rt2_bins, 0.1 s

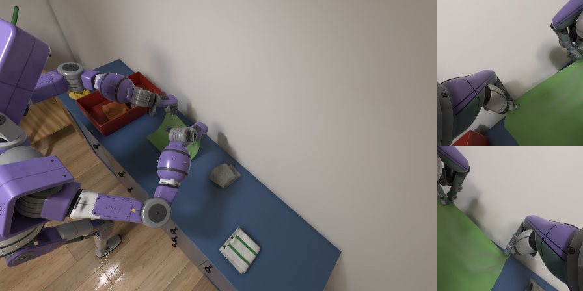R 646 -245 140, 21 2 -98, 97 9 21, 0, tips 6 50 123, 19 37 120, 6 47 63, -10 43 56. L 654 -59 141, 21 -4 -98, -96 17 -22, 0, tips 18 -41 125, 17 -51 126, 6 -45 63, -10 -43 56. Base. Camera 180 -614 1000, 49 26 -83, 67 -73 16

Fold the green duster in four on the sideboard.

0 131 128 128 128 128 128 255 128 128 128 128 128 128 128 128 128 128 128 128 131 128 127 128 128 128 255 128 128 128 128 128 128 128 128 128 128 128 128 128 128 128
